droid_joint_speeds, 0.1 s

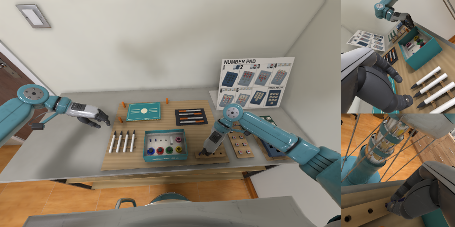R joints 36 45 -49 105 88 -89 -85, 324 -190 848, 0 -1 -100, -64 77 -1, 0, tips 15 38 124, 16 55 126, 6 44 69. L joints 38 57 -32 93 108 -77 -69, 436 275 953, 2 -20 -98, -7 98 -20, 17, tips 15 -25 125, 15 -70 125, 6 -43 74. Torso joints 343. Base. Camera 132 -5 1392, 62 -4 -78, -6 -100 0

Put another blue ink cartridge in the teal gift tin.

[0.09, 0.06, 0.07, 0.19, 0.12, -0.11, 0.18, 1.00, 0.000, 0.000, 0.000, 0.000, 0.000, 0.000, 0.000, 0.000, 0.000, 0.00, 0.00, 0.00, 0.00, 0.00, 0.00, 0.00, 0.82, 0.000, 0.000, 0.000, 0.000, 0.000, 0.000, 0.000, 0.000, 0.000, 0.000, 0.000, 0.000, 0.00]
